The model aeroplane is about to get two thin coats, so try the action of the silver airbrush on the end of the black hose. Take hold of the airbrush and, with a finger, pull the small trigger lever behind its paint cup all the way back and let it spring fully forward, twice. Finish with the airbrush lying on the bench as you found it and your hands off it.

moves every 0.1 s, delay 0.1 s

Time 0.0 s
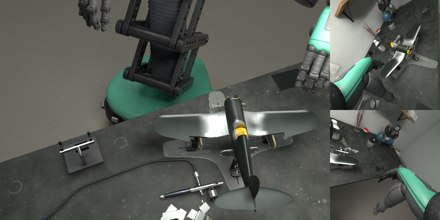C556 R472614398500600500461500408096t515488623i521606624m504606625r487607622l472604602e402574454 L579638377499600500539500592096t515512623i521394624m504394625r487393622l472396602e603644459

hold
Lm500502500
Li498500500m500519499r500511501l500502501
Li496500500m500544485r500542494l502524507
Li495500500m502556462r502564467l506554496
Lm502542456r503552448l507562468
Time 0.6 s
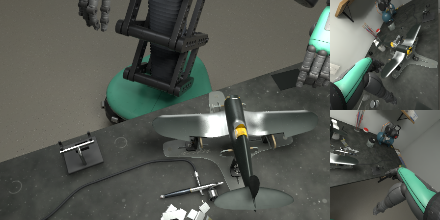C556 R472614398500600500461500408096t515488623i521606624m504606625r487607622l472604602e402574454 L579638377499600500539500592081t515512623i517394624m504438610r488436614l474422609e603644459

Li498500500m502519468r502524453l504539454
Ll502512462
Lm500501493
Lm500500495r500500498
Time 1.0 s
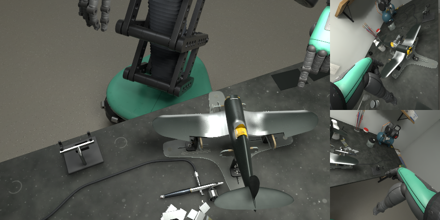C556 R472614398500600500461500408096t515488623i521606624m504606625r487607622l472604602e402574454 L579638377500600500539500592072t515512623i516395624m506457578r490460568l479461562e603644459

Rm500498500 Lr500500498l500500498
Ri498500500m500481499r500489501l500498501
Ri496500500m500456485r500458494l502476507
Ri495500500m502444462r502436467l506446496
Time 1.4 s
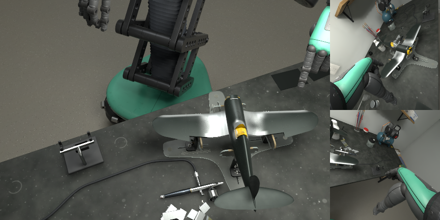C556 R472614398500600500461500408092t515488623i519606624m504585623r487591622l472598605e402574454 L579638377500600500539500592072t515512623i516394624m506456574r490460566l478461560e603644459

Rm502458456r503448447l507438468
Ri498500500m502481468r502475456l504461454
Rl502488462
Rm500499493
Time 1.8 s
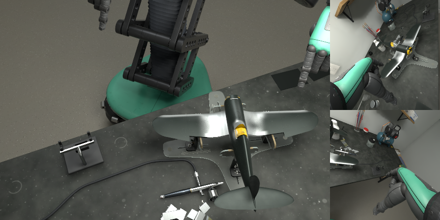C556 R472614398500600499461500408072t515488623i516605624m506544579r490539571l478538565e402574454 L579638377500600500539500592072t515512623i516394624m506456574r490460566l478461560e603644459

Rm500500495r500501495l501501494
Rr500500498l500500498 L494498496498500501500t500494501i500505501
Rr500500498 L486495489496499504500t500489501i500511501
Rr500500498 L476492482493499507500t500489501i500511501
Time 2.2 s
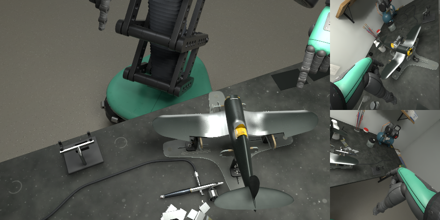C556 R472614398500600499461500408072t515488623i516605624m506544574r490539568l479539560e402574454 L577637375497600498538503592063t515507624i516400625m506456574r490460566l478461560e603644458

Rr500500498 L469491476490498508500t500489500i499513496
Rr500501499 L463491472489497508500t500489494i499514487
Rr500501499 L460491471490496508500t500488487i501514483
L458492471491495507500t500489483i501510487
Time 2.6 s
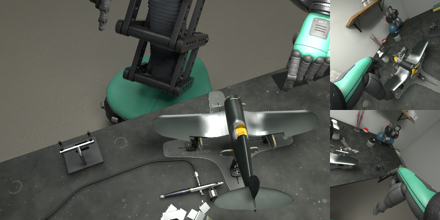C556 R472615397500600500461500408072t515488623i516605624m506544574r490540566l478539560e402574454 L561633363487598484533520592038t515491619i515420614m506456574r490460566l478461560e602644452

L457494471492493506500t501491487i502510494
L456497471493490505500t501489493i501510498
L454499472494489503500t501489498i501505500
L458500475496489502500t500495499i500505500
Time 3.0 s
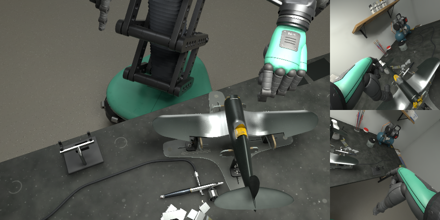C556 R472615397500600499461500408072t515488623i516605624m506544574r490540566l478539560e402574454 L543632350484595473520530593020t517478607i517431607m506456574r490460566l478461560e603637441

L465501480498490501500t500499500i500503500e504462469
L471502482498490500500t500501500e500466471
R500499501 L475505482499489500500t500498500e483493469
L472507478500488500500t501496500e460525464
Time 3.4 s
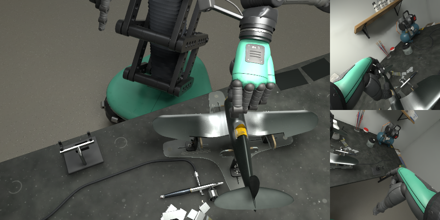C556 R472614398500600499461500408072t515488623i516605624m506544574r490540566l478539560e402574454 L530633341488594469505532595016t517476607i517433608m506457574r490460566l478461560e601626428

L466511475502488500500t500498499i500503499l501500499e447533462
L464518472505488499500t500499500i500501500l501500500
L467526471508488498500t500498499i500502499l501500500
L475535472511490497500t501499500i500499500
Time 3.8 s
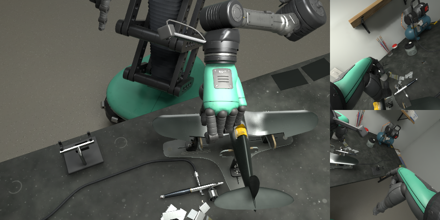C556 R472614397500600500461500408072t515488623i516605624m506544574r490540566l478539560e402574454 L516640329495597475489525596013t517474606i517434607m506457574r490460566l479461560e578636412

L485542473514492498500
L493548476514493498500t500500501
L498550480513494498500
L503549487510496499500
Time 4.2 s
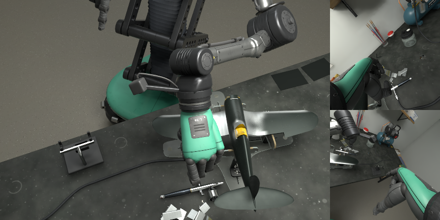C556 R472614398500600499461500408072t515488623i516605624m506544574r490540566l478539560e402574454 L511659320500600494480505598012t517473607i518434607m506457574r490460566l479461560e563638407

L507545494506498500500
L508537498
L507527500
L505515501
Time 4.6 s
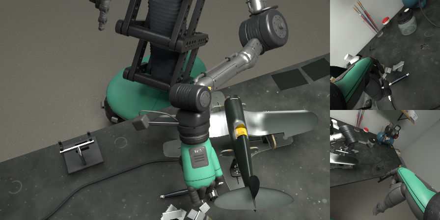C556 R472614398500600500461500408072t515488623i516605624m506544574r490540566l478539560e402574454 L513675319500600500478500598012t517473607i518434607m506457574r490460566l479461560e562642409

Le504499500
hold
hold
hold
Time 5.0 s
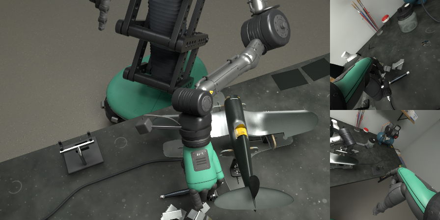C556 R472614398500600500461500408072t515488623i516605624m506544574r490540566l478539560e402574454 L514676319500600500478500598012t517473607i518434607m506457574r490460566l479461560e563642409

L499501502
L499502504
L499503505500501500500
L499503505
L499504504
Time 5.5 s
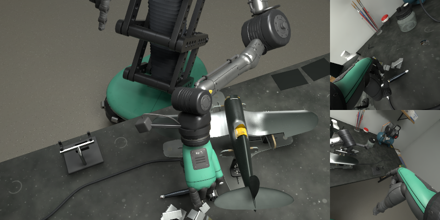C556 R472614398500600500461500408072t515488623i516605624m506544574r490540566l478539560e402574454 L513678320500600500479500598012t517473607i518434607m506457574r490460566l479461560e564643410

L499505502
L499505501
L500505500
L500506500
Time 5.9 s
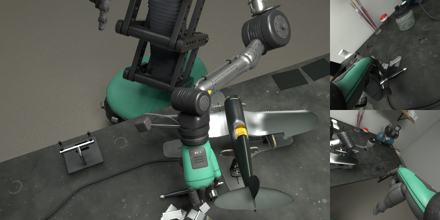C556 R472614398500600500461500408072t515488623i516605624m506544574r490540566l478539560e402574454 L513680321500600500479500598012t517473607i518434607m506457574r490460566l479461560e564643410

L500506500
L500506500
L500505500
L500505500
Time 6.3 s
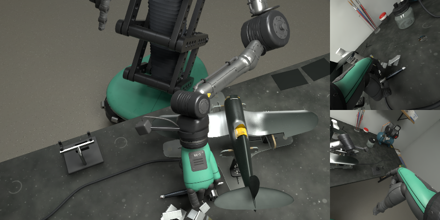C556 R472614398500600500461500408072t515488623i516605624m506544574r490540566l478539560e402574454 L513682321500600500479500598012t517473607i518434607m506457574r490460566l479461560e563644411

L500505500
L500505501
L501505501
L501505500
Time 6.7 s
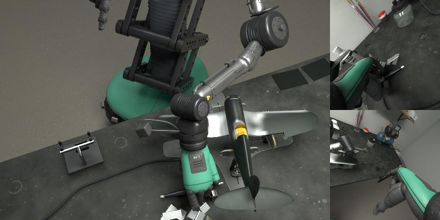C556 R472614398500600500461500408072t515488623i516605624m506544574r490540566l478539560e402574454 L513685321500600500479500598012t517473607i518434607m506457574r490460566l479461560e563645411

L500505500
L500506500
L500506500
L500499500
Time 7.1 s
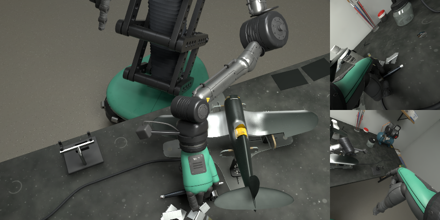C556 R472614398500600499461500408072t515488623i516605624m506544574r490540566l478539560e402574454 L513686321500600499479501598012t517472606i518434607m506457574r490460566l479461560e563645412

Li500500501
hold
hold
hold
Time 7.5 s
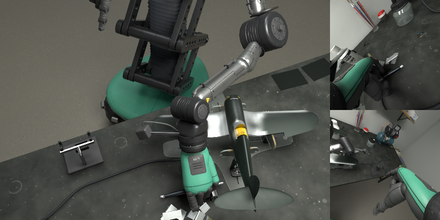C556 R472615397500600500461500408072t515488623i516605624m506544574r490540566l478539560e402574454 L513686321500600500479500598012t517472607i518434608m506457574r490460566l479461560e563645411

hold
Lt500495500i500505500
hold
Li500505500
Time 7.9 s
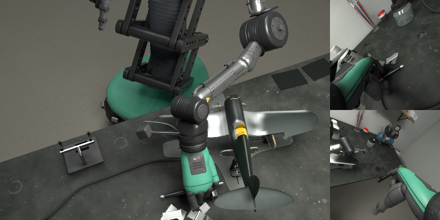C556 R472614398500600500461500408072t515488623i516605624m506544574r490540566l478539560e402574454 L513686321500600500479500598007t517469607i518437608m506457574r490460566l479461560e563645411

Li501505500
Li501505500
Lt501498500i501505500
Lt500497500i500505500
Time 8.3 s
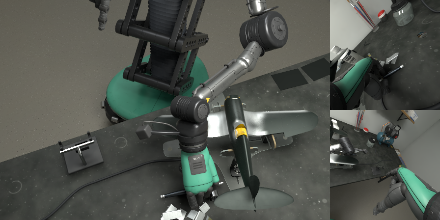C556 R472614398500600500461500408072t515488623i516605624m506544574r490540566l478539560e402574454 L513686321500600500479500598003t517467607i519442608m506457574r490460566l479461560e563645411

Lt500496500i500505500
Lt501495497i501506497m500500499r500500499l500500499
L501501501t502487491i503512491m500500497r500500497l500500498
Lt503480486i504519485m500500497l501500497
Lm500500497r500500497
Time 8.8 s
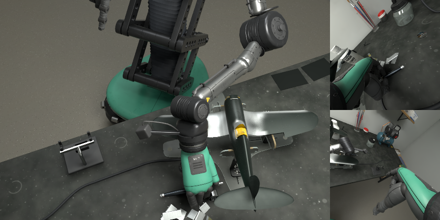C556 R472614398500600500461500408072t515488623i516605624m506544574r490540566l478539560e402574454 L513686321500600500479500598000t518465605i519444607m506457572r490460564l479461558e563645412

L500500500t502481489i504519488m500500497r500500497l501499497
Lm500500497
L500501500i504519487m500500497r500500497l500500498
Lm500500497r500499497l500500498
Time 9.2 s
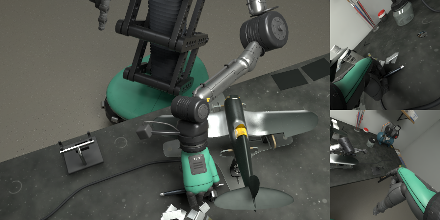C556 R472614398500600499461500408072t515488623i516605624m506544574r490540566l478539560e402574454 L513686321500600500479500598000t517464605i519445607m506457568r490460561l479460555e563645412

hold
Lm500500497r500499497l500499498
hold
hold
Lm500499498r500499499l500499499
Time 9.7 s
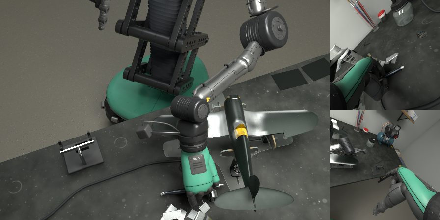C556 R472614398500600499461500408072t515488623i516605624m506544574r490540566l478539560e402574454 L513686321500600500479500598000t517464605i519445607m506456563r490459557l478459552e563645412

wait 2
R499500497501501495500t500504501i500496501 L499495500t503481489m500499500r499499499l500499499
R497500495502502489500t500510501i499491501 L497487500
R495500494503502485500t500511501i500489501 L492477499500501501500
R494500493503503484500t500513500i500487500 L486470499500502503500
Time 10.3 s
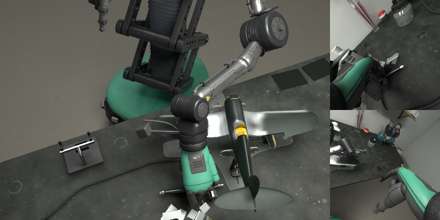C556 R472615396511599501460506409062t515494624i515598625m506544574r490540566l478539560e398578456 L512683321500600500479500598000t517464605i519445607m506455563r490458556l478458551e562644410

R495500493503503483500t500512500i500488500 L477468499500504507500
R495501493504503482500t500506501i500494501 L469471498499506511500
R495501492504503481500t501520499i501480499m500500498r500500498l501500498 L464474497499507513500
R495501492503503481500t500505500i500495500m501500500r501500500l501500500 L462475497499507514500
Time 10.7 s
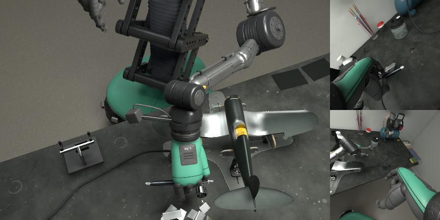C556 R470615393536593506459521411043t515506625i515586626m506544574r490540566l478539560e392586459 L501671320488599499486499599000t517464605i519445607m506455563r489458556l478458551e558642408

R495501492503503482500t501516498i501485498m500500498r500500498l500500498 L462475497499507515500
R495501492504503482500t499493500i499509500m500500501r500500501l500500501 L463475499499507515500
R496501492504503482500 L467477501498507514500
R496502493503503482500 L471479503498507514500
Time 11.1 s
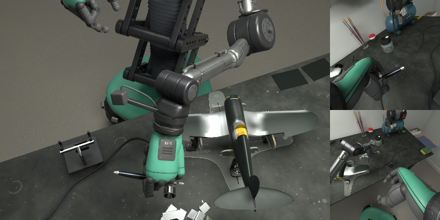C556 R469615389560580509463537415030t515516624i516578625m506544573r490540565l479539559e387594462 L484660319467594501497498600000t516464605i519445607m506455563r489458556l478458551e551641406

R496502493503503482500 L476481507499507515500
R496502493503503481500 L481483511499507515500e504505504
R497502493504503481500 L486485514499507515500
R497502493504503482500 L490487517499507515500
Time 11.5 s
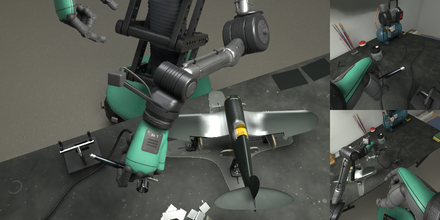C556 R468615386579560509472550418040t515509624i515584625m506544574r490540566l479539560e384602465 L474652322448585503507501600000t516464605i519445607m506455563r489458556l478458551e552644408

R497502492503503482500 L494489520499507514500
R497503493503503482500 L497491523499508514500
R496503493504503482500 L499491525499508515500
R496504492504503482500 L501492525499507515500
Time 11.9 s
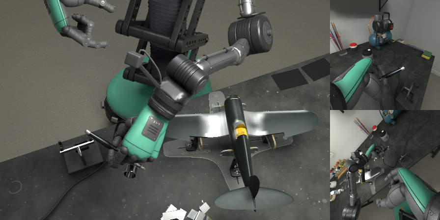C556 R467615383593537509483561422040t515509624i515584625m506544574r490540566l479539560e383611468 L471647331432573508518505598000t516464605i519445607m506455563r489458556l478458551e557650414

R496507489503503481500 L501492525499507514500
R496512486503503481500 L501493525499508514500
R494518481503503482500 L501493523499507513500
R492524476504503482500 L501494520499506512500
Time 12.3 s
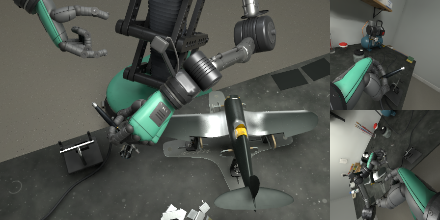C556 R466618377599510506498567426040t515509624i515584625m506544574r490540566l479539560e385621469 L471644342419557515526512596000t516464605i519445607m506455563r489458556l478458551e562656422

R490532471504503483500 L500495516499505509500
R489538467503503484500 L499497511500504507500
R489541464502503485500 L500498506
R490540464502503487500
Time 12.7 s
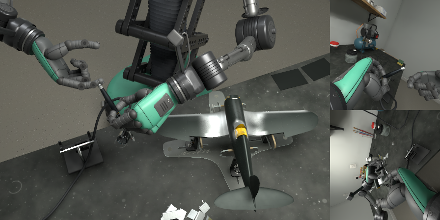C556 R461632364599485502512570430040t515509624i515584625m506544574r490540566l479539560e395633464 L470641348414547519530516594000t516464605i519445607m506455563r489458556l478458551e563659426

R497535465502502489500
R505526469502502490500
R514511479502502493500
R517498489
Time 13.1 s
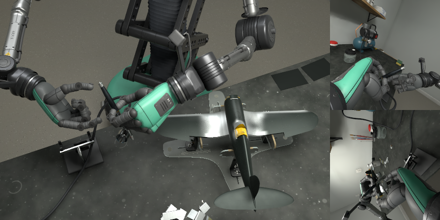C556 R461645350595468499522570432040t515509624i515584625m506544574r490540566l479539560e411636453 L470641348414547520530516594000t516464605i519445607m506455563r489458556l478458551e563659426

R512494496
L499499501
hold
hold
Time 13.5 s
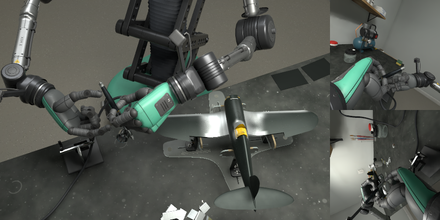C556 R465644349595468498522570432040t515509624i515584625m506544574r490540566l479539560e412636452 L470641349414547520530516594000t516464605i519445607m506455563r489458556l478458551e563659426

R510497498498501500500
R519494495497502499500
R519493496
R513494498499501500500 Lt505481489r500499500
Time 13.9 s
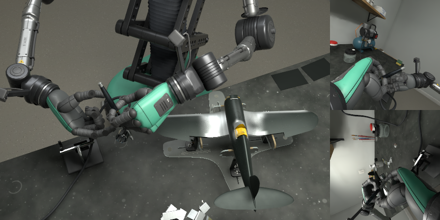C556 R470642347594467497522568430040t515509624i515584625m506544574r490540566l479539560e414636452 L470641348414547520530516594000t516464605i519445607m506455563r489458556l478458551e563659426

R510494500
R510494501
R509495500
R509495500
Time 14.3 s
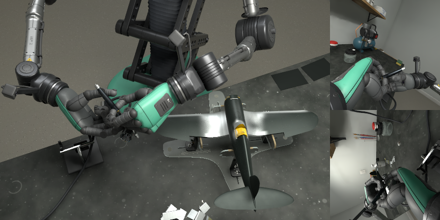C556 R474640347594467496521568429039t515509624i515583625m506544574r490540566l479539560e414636452 L470641348414547519530516594000t517464606i519445607m506455563r490457556l478458551e563659426

R509494501i500503500
R508493502
R506493502i501503501
R505492503i501503501
